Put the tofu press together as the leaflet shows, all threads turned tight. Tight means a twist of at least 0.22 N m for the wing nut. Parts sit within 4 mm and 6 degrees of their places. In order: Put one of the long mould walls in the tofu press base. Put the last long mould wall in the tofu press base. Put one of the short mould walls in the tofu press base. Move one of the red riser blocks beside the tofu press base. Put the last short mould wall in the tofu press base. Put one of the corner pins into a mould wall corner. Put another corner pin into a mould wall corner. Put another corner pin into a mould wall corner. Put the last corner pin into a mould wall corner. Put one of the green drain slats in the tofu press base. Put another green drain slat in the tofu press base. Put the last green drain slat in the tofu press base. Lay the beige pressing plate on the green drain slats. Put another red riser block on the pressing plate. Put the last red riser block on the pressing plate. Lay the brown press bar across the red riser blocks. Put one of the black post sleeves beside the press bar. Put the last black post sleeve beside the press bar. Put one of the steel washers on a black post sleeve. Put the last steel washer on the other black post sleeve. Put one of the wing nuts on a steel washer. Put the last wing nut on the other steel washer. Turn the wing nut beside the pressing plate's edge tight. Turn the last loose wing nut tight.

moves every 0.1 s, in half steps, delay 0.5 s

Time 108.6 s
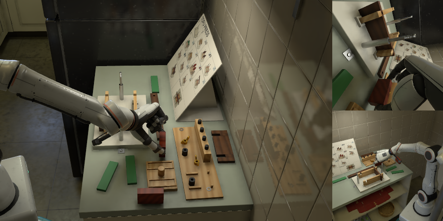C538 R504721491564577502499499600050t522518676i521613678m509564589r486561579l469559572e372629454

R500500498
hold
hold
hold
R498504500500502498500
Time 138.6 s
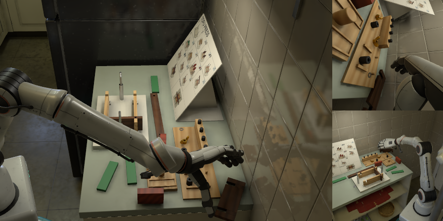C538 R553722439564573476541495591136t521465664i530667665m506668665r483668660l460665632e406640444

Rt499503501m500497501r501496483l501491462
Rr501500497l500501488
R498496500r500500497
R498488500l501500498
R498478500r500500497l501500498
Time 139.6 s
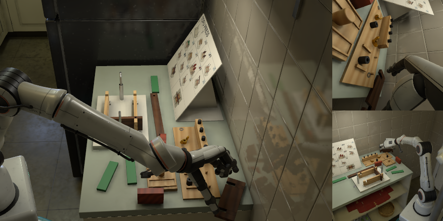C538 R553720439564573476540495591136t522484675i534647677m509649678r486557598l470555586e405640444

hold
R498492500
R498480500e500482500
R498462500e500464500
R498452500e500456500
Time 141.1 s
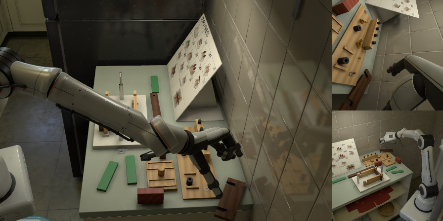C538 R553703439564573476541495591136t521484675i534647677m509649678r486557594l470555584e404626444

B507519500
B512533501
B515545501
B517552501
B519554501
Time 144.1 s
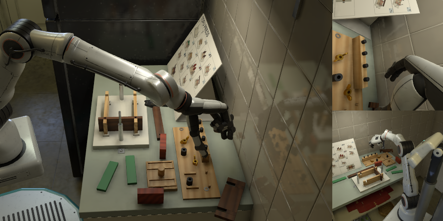C538 R549706472538586465573495569088t522511677i534620678m509621678r486557594l470555584e403628488

R500504464514534508500t500503500i500498500m500498500r500500499
R500506462514532506500t500501500i500500499m501500500r501500500
R498506462516532504500i500501500r501500500
R498504464516534502500i500501500m500501500r499500500
R498504464514534502500r499500500
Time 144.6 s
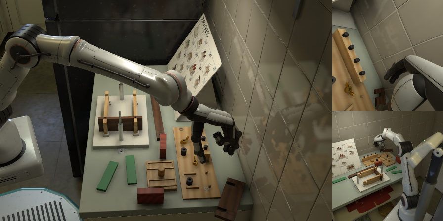C538 R548708463519593467591496542073t522518677i534613678m509613678r486557594l470555584e408631487

R498506464514532502500
R498506464516532500500
R496504462516534500500
R496506462516534498500
R500508460514532496500
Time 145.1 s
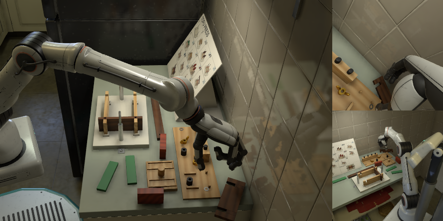C538 R548711453505598479599497510072t522520677i534613678m509613678r486557594l470555584e412635484

R504516456514532496500
R522534448512524498500
R536548442508516498500
R536548452
R526532468
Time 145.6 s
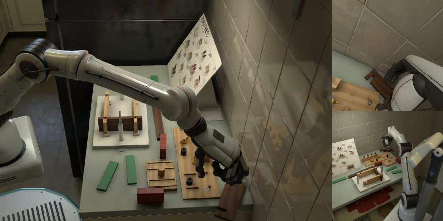C538 R548713444500600495598498478072t522520677i534613678m509613678r486557594l470555584e415638480

R514512486498500498500
hold
hold
hold
hold
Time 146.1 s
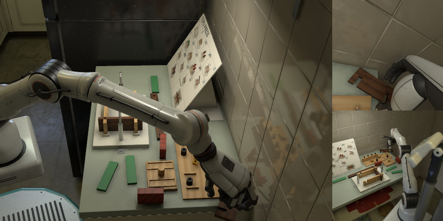C538 R556724431501600504593501463072t522520677i534613678m509613678r486557594l470555584e424650473

hold
R498514504
R500530506
R500532506
R498520502498500498500
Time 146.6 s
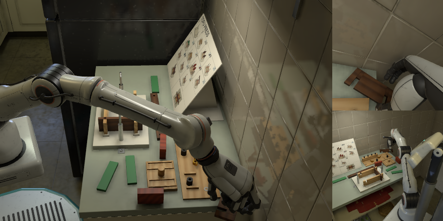C538 R557725430502600503593500462072t522520677i534613678m509613678r486557594l470555584e426653471

R496506500
R496508500t499500500
Rt499505500i500494500m500494500
Rt499511500i500489500m500489500
Rt499512500i500488500m500488500
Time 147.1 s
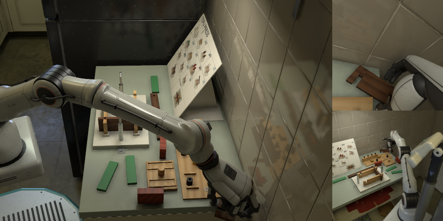C538 R557730430502600503593500463072t522520677i534613678m509613678r486557594l470555584e427654472

Rt500512500i500499500m500499500
Rt500501499i500500499m500501499
Rt500508498i499497499m500498498r500501497l500501498
Rt501514497i499492499m500493498r500500496l501500496
Rt501518497i499492499m500493498r500500496l501501496
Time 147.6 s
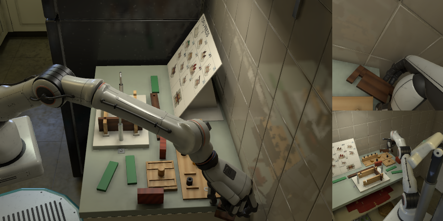C538 R557730431502600503593500462061t522523677i534605678m509605678r486557594l470555584e427654472

Rt501520498i500491499m500492499r500500496l501501496
Rr500500496l501501496
Rt501520497i499491498r500501496
Ri499490498m500492498r500501496l500501497
Rr500501496l500501497
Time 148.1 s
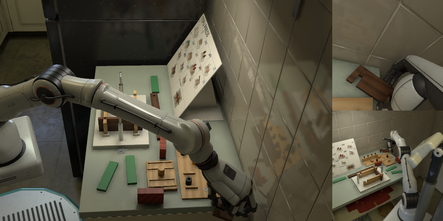C538 R557730431501600503593500463056t522525676i533603678m509602677r486557591l470556581e427654472

R498504500
R498496500m499492498r500501497l500501497
R498488500
R498480500r499502498l500501498
R494474502
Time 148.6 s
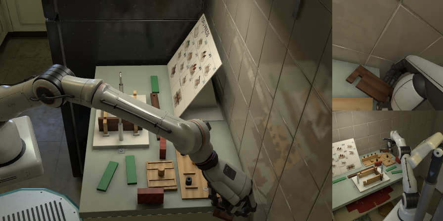C538 R557730431501600503593500462055t522525677i534602678m509601677r486558584l470558576e427654472

R492474504
R492478506r500502499
hold
hold
R498498500
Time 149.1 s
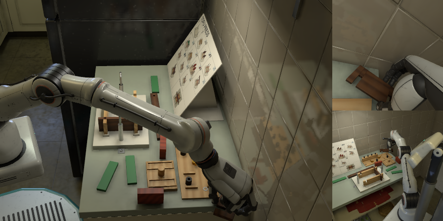C538 R557728430502600502593499463055t521526677i534602678m509601677r486559580l469559572e426653472

hold
R494484504500502500500
R490464508
R474452526500508500500
R452454552500516500500
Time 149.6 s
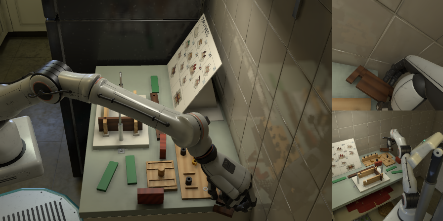C538 R556725431502600502593499463055t521526677i534602678m509601677r486561580l469559572e425651473

R434462572500520500500
R428466580500520502500
R426470580502522504500
R426470580502522504500
R426470580502522504500
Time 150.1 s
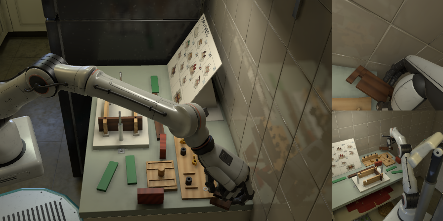C538 R552718435502600502591499458055t521526677i534602678m509601677r486561580l469559572e422647475

R426470582500522504500
R426474582500522504500
R424476582502522504500
R424480580502522504500
R424482582502522504500
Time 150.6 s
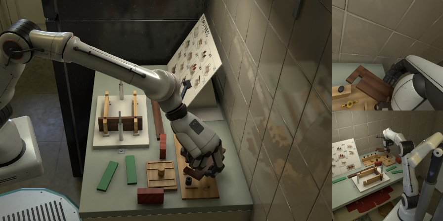C538 R534710456504600503581499441055t521526677i534602678m509601677r486561580l469559572e403628488

R426486582502524504500
R426490582502524504500
R424494582502522504500
R424494582502522504500
R423498584502522504500
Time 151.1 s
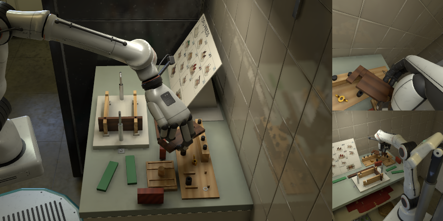C538 R514703477504600503566499425055t521526677i534602678m509601677r486561580l469559572e385619497

R426502582502522504500
R426506582504524504500t502520497m500491497
R426506582504524504500
R426508582502522504500
R426508582502522502500
